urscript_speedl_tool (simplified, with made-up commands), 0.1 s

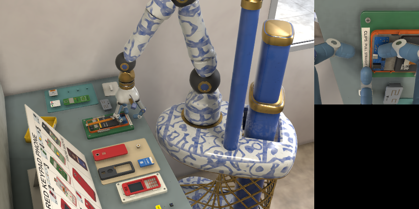R -112 981 1246, 0 100 0, -98 0 19, 36, tips 0 -26 133, 23 13 133, -22 12 133. Base. Camera 1000, 0 59 80, 100 0 0

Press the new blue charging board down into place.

speedl(in_tool([0.006, 0.001, -0.008, 0.00, 0.00, 0.00]), a=5)
rq_move(189)
set_thumb([0.000, 0.000, 0.000])
set_index([-0.007, -0.006, -0.011])
set_middle([0.000, 0.000, 0.000])
set_base([0.000, 0.000, 0.00])
